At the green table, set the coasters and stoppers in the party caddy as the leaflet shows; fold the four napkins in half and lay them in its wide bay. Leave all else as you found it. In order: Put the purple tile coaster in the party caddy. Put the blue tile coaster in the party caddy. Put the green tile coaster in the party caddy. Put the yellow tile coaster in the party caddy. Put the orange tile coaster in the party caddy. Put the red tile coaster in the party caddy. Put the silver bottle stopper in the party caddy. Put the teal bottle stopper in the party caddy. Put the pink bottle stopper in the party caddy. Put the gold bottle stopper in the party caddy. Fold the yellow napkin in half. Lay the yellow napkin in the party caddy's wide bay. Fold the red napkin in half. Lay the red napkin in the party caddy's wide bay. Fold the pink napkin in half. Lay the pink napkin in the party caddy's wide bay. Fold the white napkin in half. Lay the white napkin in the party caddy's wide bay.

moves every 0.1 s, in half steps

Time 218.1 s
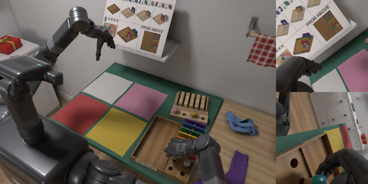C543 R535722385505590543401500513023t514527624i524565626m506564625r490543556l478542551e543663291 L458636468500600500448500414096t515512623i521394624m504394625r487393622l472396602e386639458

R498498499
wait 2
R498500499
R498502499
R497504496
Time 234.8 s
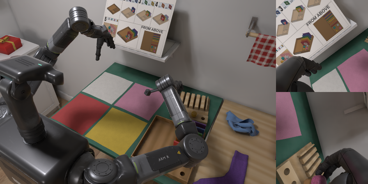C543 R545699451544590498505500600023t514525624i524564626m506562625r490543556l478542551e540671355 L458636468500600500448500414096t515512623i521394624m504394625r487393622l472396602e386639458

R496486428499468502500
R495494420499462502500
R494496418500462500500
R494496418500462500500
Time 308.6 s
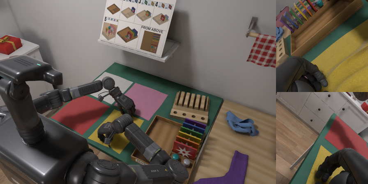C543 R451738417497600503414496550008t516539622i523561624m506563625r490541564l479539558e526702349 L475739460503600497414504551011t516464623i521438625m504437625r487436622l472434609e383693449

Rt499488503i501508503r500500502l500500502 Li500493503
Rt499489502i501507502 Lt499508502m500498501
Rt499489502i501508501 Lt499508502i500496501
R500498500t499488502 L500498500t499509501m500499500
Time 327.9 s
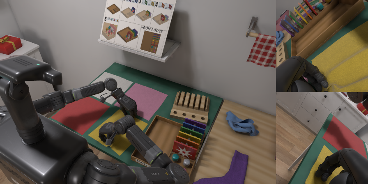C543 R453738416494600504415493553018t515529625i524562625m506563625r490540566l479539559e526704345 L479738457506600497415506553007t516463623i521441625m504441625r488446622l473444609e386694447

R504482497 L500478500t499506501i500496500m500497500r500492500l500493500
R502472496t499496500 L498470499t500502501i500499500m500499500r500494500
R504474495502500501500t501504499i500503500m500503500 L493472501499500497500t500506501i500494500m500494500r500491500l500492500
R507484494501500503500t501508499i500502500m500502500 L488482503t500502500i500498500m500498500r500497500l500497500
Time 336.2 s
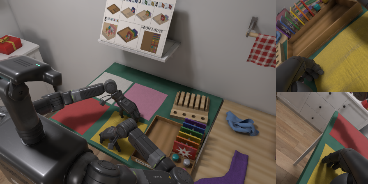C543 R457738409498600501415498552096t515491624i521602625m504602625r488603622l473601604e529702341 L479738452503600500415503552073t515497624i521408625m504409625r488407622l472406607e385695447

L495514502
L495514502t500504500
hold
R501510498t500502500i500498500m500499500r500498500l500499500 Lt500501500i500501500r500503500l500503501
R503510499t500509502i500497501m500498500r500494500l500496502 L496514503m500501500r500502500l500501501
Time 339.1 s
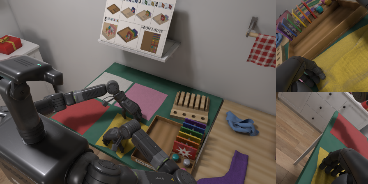C543 R460738408498600502414497551073t515495623i521584625m504584625r487584622l472586609e531701337 L483738450505600498415506552060t514497624i521422625m504421625r487422622l472420609e387696446

Rt500515502 Lt500501500
Rt501521501i499488499m500494499r500494500l500495500 Lt500498501
Rt502537496i499477497m500487498r500491500l500491500 Lt500496501
Rt503546490i499473495m500484497r500490500l500490500 Lt500494501
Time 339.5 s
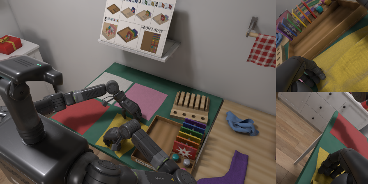C543 R460738408498600502414497552031t516525624i520567623m504574624r487577622l472579609e532701337 L483738450505600498415505552058t514495625i521422626m504421625r487422622l472420609e387695446

Rt500495500i500511502m500506501r500505500l500505500 Lt501493500
Ri501521503l501506500 Lt501492500
Rr500508499l501507499 Lt501490499
Rt499485501 Lt501489499
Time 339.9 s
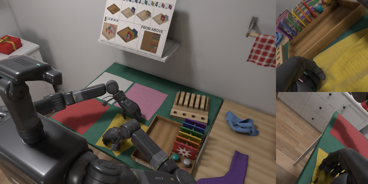C543 R460738408498600502414497551052t515515624i521583625m504583625r487584621l473584609e531701337 L482738451505600498414505552054t515491625i521422626m504421625r487422622l472420609e387695446

Rt499490500l500502500 Lt501488499
Rt499491500 Lt501490499
Lt501490500
Rt500494499
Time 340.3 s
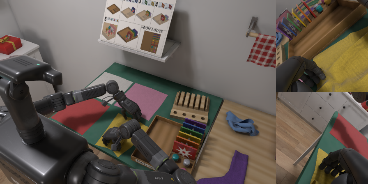C543 R460738408498600502414497551059t515510625i521583625m504583625r487584621l473586609e531701337 L482738451505600498415505552048t515485624i521422626m504421625r487422622l472420609e387695446

hold
hold
hold
Rt500499500 Lt500493499
R501496498t500495500i500504500m500505500r500504500l500504499 L500500496t500497500i500496500m500497501r500496500l500496500
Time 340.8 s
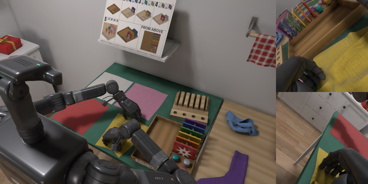C543 R460738408498600502414497551061t515507624i521583625m504583625r487585621l473586609e531701337 L482738451505600498415505552047t515484624i521422626m504421625r487422622l472420609e387695446

R499486497t500493500i500506500m500506500r500505500l500503500 L500492496t500502500i500493500m500493500r500492500l500493500
R499474497 L499480497t501501500i500497500m500497500r500497500l500497500
R498462499t500500501l500501500 L497468501t500508500i500495500m500495500r500495500l501497500
R495460502499500497500t500503501l500502499 L495464502499500497500t500506500i500499500m500499500r500499500l500499500
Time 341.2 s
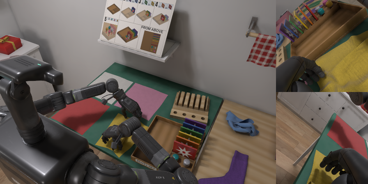C543 R460733408498600502414497552072t515502624i521589625m504589625r487589621l473590609e532699338 L482734450505600498415506552056t515487624i521416626m504415625r487415622l473414609e387695447

R484470506494500493500 L484470506496500494500t500509500i500496500m500496500r500495500l500496500
R474482508491500487500 L473482510493500492500t500504500i500499500m500499500r500499500l500498500
R467494513488500479500 L460494514492500489500t500505500i500496500m500497500r500497500
R464500516487500476500 L457500517491500487500m500497500r500497500l500498499
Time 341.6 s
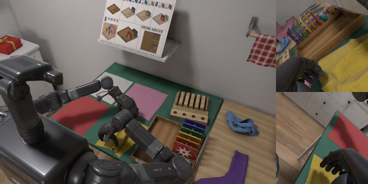C543 R456730410509599495415510551070t515504625i521589625m504589625r487589621l473588609e529698349 L477731453512599493415513551066t515494624i521412626m504413625r487412622l472411609e381695447

R465506514487500481500 L460506514491500487500
R473512510492500485500 L471510511493500490500
R487518505 L485518504496500494500
R496524498499500497500 L496524500
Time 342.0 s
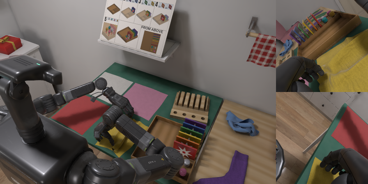C543 R451733412518598490416521551070t515504625i521589625m504589625r487589621l473588609e523698359 L472734455518598489416521550069t515495624i521411626m504411625r487410622l473412610e374698446

R499524497 L501522498
R499520497 L501518498
R497510501 L497512501
R493504506 L494510504
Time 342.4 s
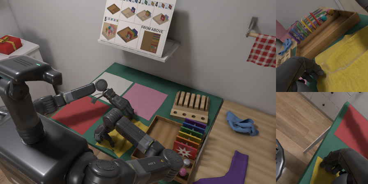C543 R451736412518598489416520550069t515504625i521588625m504588625r487589621l473588609e523699358 L472736455518598489416521550068t515494624i521411626m504411625r487410622l473412610e374699445

R485504513 L489510508t500501500
R479502517m500502500 L484510515
R477502520i499506500m500504500 L481508517t499505500
R475502519i499507500 L480508519t498508500
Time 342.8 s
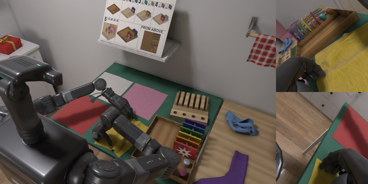C543 R447736415517598489416520550067t515504625i521584625m504587625r487589621l473588609e520700362 L470736457518598489416521550061t517487624i521411626m504411625r487410622l473412610e373699445

R475502521i499508500m500505501 L480508519t497512500
R475502519i500509500 L480508519t497514500
R475502519i500509500m500504501 L481508517t496516499
R478502518i500509499m500504500 L481508517t496517499
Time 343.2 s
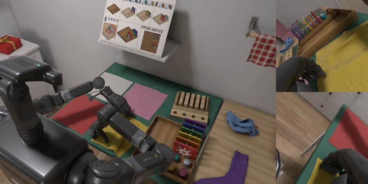C543 R443736418517598490416520551069t515504625i521587626m504589625r487589621l473588609e516700366 L467736460518598489416521550062t516489625i521411626m504411625r487410622l473412610e372699446

R475504519i500509499m500504500 L480508519t496518498
R475504519m500504500 L479510521t496518498
R475502519 L479510521t497518497
R475502519 L477510520t497517497
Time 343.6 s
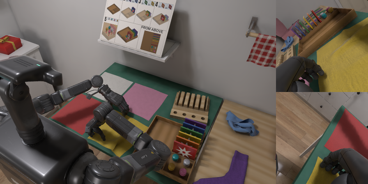C543 R438736422517598490416520550071t515504625i521589626m504590625r487589621l473588609e512700370 L464736463518598489416521550068t515494624i521411626m504411625r487410622l473412610e371698446

R475504519i501508499 L477510520t497517497
R475504519 L480510519
R479504517 L481510517
R482502514 L482508514t498513498
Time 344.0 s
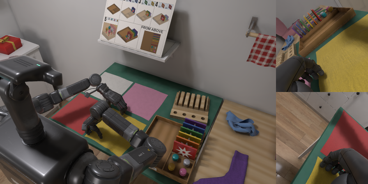C543 R434736425517598490416520550070t515504625i521589626m504590625r487589621l473588609e507700374 L461736466518598489416521551071t514497624i521411626m504411625r487410622l473412610e370697446

R489496510 L486502511t498511498e491492505
R493484506i500507499 L492492507t499509498
R497468501 L496474503t500505498
R499458497i499495500m500498500 L499460497t501497500
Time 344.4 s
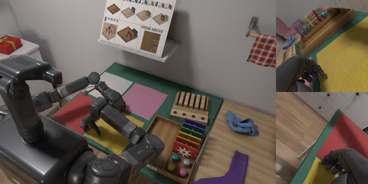C543 R433732427518598489416521550075t515504625i521596625m504593625r487589621l473588609e506698376 L460733468518598489416521550079t513505622i521411626m504411625r487410622l473412610e368696447

R502462496i499493501m500497500 L500460496t502492502
R502472496i500494501 L500472496t501492502
R502484496 L502484496t501494502
hold
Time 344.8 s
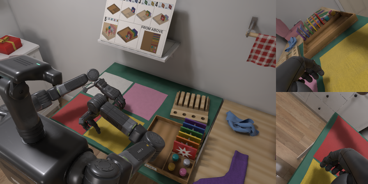C543 R433727427518598489416521550071t515504625i521590626m504590625r487589621l473588609e506696378 L460729468518598489416521550071t515497624i521411626m504411625r487410622l473412609e367694448

hold
R501500498 L501498498t500499500
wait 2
L502498496
L504498497
hold
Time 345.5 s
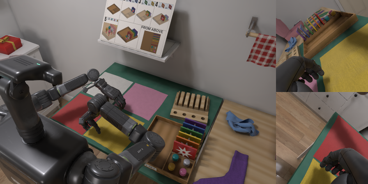C543 R433728427518598489416521550070t515504625i521589626m504590625r487589621l473588609e506696378 L460729468518598489416521550069t515496625i521411626m504411625r487410622l473412609e368694448

hold
hold
R510498493500504500500t500499500r500501500l499504499 L497496496502498501500t500501500i500499500m500499500l500496499
R519498489502508501500t500498500i500502500m500502500r500503500l499505498 L493496497501496503500t500503500i500497500m500497500r500498500l499494498
R532498484502514501500 L488496497502492505500
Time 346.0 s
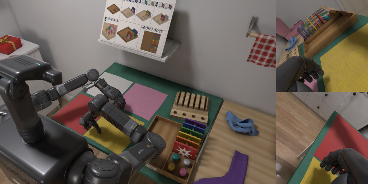C543 R435728426517598489418520553072t515503625i521590626m504590625r487590621l473591609e508696376 L459728468517598489415520549071t515496625i521410626m504410625r487410622l473408608e367694449

R543496478503520504500t500496500i500504500m500504500r500504500l500505498 L484496497502490505500t500503500i500497500m500497500r500497500l500497499
R557496472503526504500r500503500 L478496499504486506500t500503500i500497500m500497500r500496500l500497499
R565494469503530504500t501496500i500503500m500503500r500503500l499506498 L474496499506482507500t500503500i500497500m500497500
R566496467503530504500t501497500i500504500m500504500r500504500l499505498 L472496498505482509500t500504500i500496500m500496500r500496500l500497499
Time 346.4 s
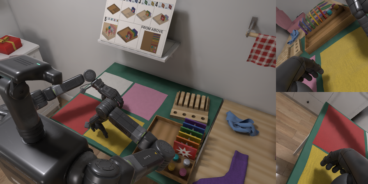C543 R446727421513598488428517567080t515499625i521594626m504594625r487594621l473594607e517698367 L455728468514599494410515541079t515500625i521406626m504406625r487405622l472405607e361693448

R563496470504530502500t500497500m500504500l499504498 L476496495503482508500l500497499
R562498472504530502500t500496500i500504500m500504500r500504500l500503498 L475496493503480508500t500504500i500496500m500496500r500496500l500497498
R560498475504528502500i500503500m500503500r500503500l500503499 L472498485503478508500t500503500m500497500l500497499
R553504481503526504500t500497500i500503500m500503500r500504500l500505498 L469502472502476510500t500504500i500497500m500496500r500496500l500497498
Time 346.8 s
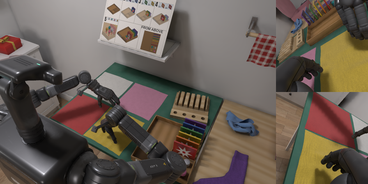C543 R458727415509599489443514581090t515494625i521599626m504599626r487599621l473597606e526699354 L449728467509600497404509528089t515505625i521401626m504401625r487401622l473403606e353692447

R545506488504524502500t500497500i500503500m500504500r500504500l499505498 L468504461502474510500i500497500m500497500l500496498
R538510494504522502500 L467506453502472510500t500502500m500497500r500497499
R534508498504520502500t500497499i500502499m500503499r501503500l500503499 L468506450500472509500t500502499i500498499m500497500r501497499l500498499
R531510499504520502500m500502500 L468508445500470509500l500498499
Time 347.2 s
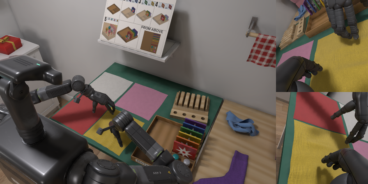C543 R466729414505599490457511589096t515492624i521602625m504603625r487603621l472602604e529700345 L442729458502600499400502509095t515508624i521398626m504398625r487397621l472399604e343691444

R534512498504520502500t500497499i500502499m500502500r500502500 L469508444500470509500t500503499i500497499m500497500r500497500
R535512496504520502500i500502499m500502500l500502499 L467510443500470509500l500498499
R534512498504520500500t500499500i500501500m500501500l500502499 L468510445500470509500m500499500
R527510499503516499500t500499500i500502500m500502500r500502500l500503498 L473508454499474506500t500501500i500497499m500499500r500499500
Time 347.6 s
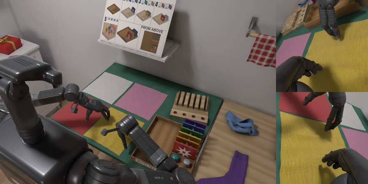C543 R473731414503600492470508595096t515489623i522604624m504605625r487605621l472603603e531701339 L435732447496600500401496487096t515511623i521396625m504395626r487394621l472396603e336692440

R521512499502512501500 L479508466499480506500
R513512500502508501500m500501500 L488510479500488504500
R507514499l499502499 L495512487499494502500
R503512499500502500500 L499514493499498502500
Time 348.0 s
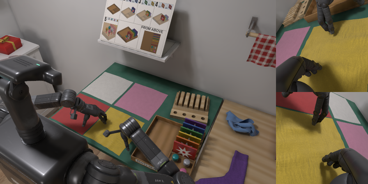C543 R476734414502600493476507597096t515488623i522605624m504606625r487607621l473602603e531702335 L432734442494600499403494477096t515512623i521395624m504394626r487394621l472396603e334693438

R500512500 L499514497
R500512500 L500512500
R498510499 L500510500e497498501
R499508497 L501508498
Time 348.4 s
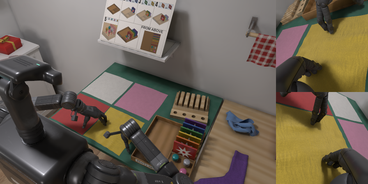C543 R477737414502600493477507597096t515488623i522605624m504606625r487607621l472604602e530703335 L432737441493600499403493477096t515512623i521395624m504394626r487394621l472396603e334694438

R498506499 L500506500
hold
R501504498500500500500 Lm500499500
R501504498 L501502498
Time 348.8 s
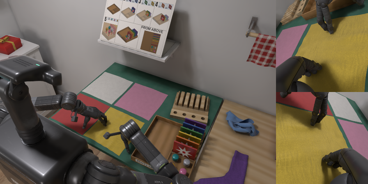C543 R476737414502600494477506597096t515488623i522605624m504606625r487607621l472604602e530703334 L432737441493600499403493477096t515512623i521395624m504394625r487394621l472396603e334693438

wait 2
Lm501499500
R500504500 L501502498
R497502501 L504502497m501498500
R495502502m501501501 L506502496
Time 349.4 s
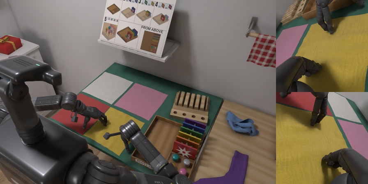C543 R476737415502600495477506597096t515488623i522605624m503605625r487607621l472604602e530703334 L432737441494600499403494477096t515512623i521395624m504395625r487394621l472396603e334694437

R495502502 L507502494
R495504502m502503500 L507502494499500502500
R492504503 L507502494
R492504503m502505500 L507502494m501496500
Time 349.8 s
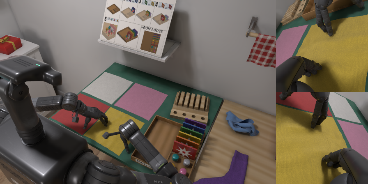C543 R475737415502600495477506597096t515488623i522605624m503604626r487607621l472604602e529704335 L434737441493600500403494476096t515512623i521395624m503395625r487394621l472396603e335695438

R492504503m503505500 L507502494
R493504501 L505502494
R492504503m503506499e499496511 L507502494m502495499
R492504503 L507502494
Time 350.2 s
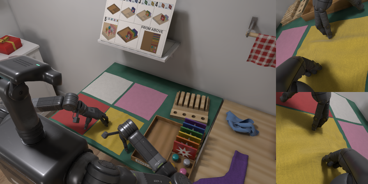C543 R474737416502600495477506597096t515488623i522605624m503604626r487607621l472604602e529704336 L435737440493600500403493476096t515512623i521395624m504394625r487394621l472396603e336695438

R492504503m503506499 L507502494
R492504503 L507502494
R492504503 L507502494
L507502494m501498500
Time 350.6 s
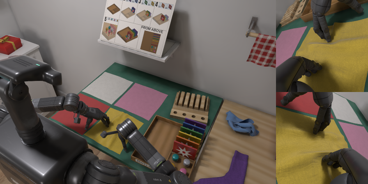C543 R473737417502600495477506597096t515488623i522605624m504607625r487607621l472604602e529704338 L436737439493600499403493476096t515512623i521395624m504393625r487394621l472396603e338696438

R495502502 L507502494
R492502503 L507502494
R492504503 L505502494m501499500
R492504503 L505502494
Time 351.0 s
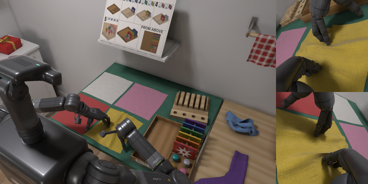C543 R472737417502600495477506597096t515488623i522605624m505607625r487607621l472604602e528704339 L437737439493600500403494476096t515512623i521395624m504393625r487394621l472396603e339697438

R493504501m501503500 L507502494
R492502503m501502500 L507502494
L507502494
R495504502m501502500 L505502494
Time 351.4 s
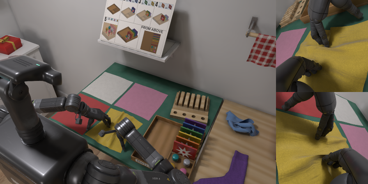C543 R471737418502600495477506597096t515488623i522605624m504607625r487607621l472604602e527705340 L438737438493600500403494476096t515512623i521395624m504394625r487394621l472396603e340698438

R495504502 L505502494
hold
Lm502498501
hold
L501502498
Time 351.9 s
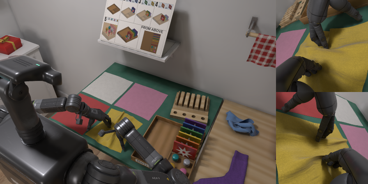C543 R470737418502600495477506597096t515488623i522605624m504606625r487607621l472604602e527705340 L439737438494600500403494476096t515512623i521395624m504394626r487394621l472396603e341698438

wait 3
R496504500 L502502496m501497499
Rm502504500 L504502495
R495504502
R493504501m503504500 L504502495
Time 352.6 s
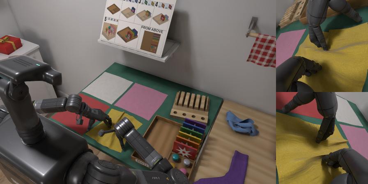C543 R470737419502600495477505597096t515488623i522605624m503606625r487607621l472604602e527705341 L439737437493600499403493476096t515512623i521395624m504394625r487394621l472396603e341698438

R493504501 L504502495
R493504501 L506502496
R493504501 L506502496
R493504501i500501500 L507502494i500499500
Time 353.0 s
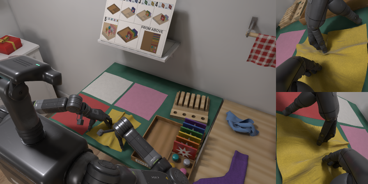C543 R469737419502600495477505597096t515488623i521605625m504606626r487607621l472604602e526706342 L440737437493600499403493476096t515512623i521395625m504394625r487394621l472396603e342699438

R495504502m503503499
R494504504 L505502494
L506502496i500498499
R495502502
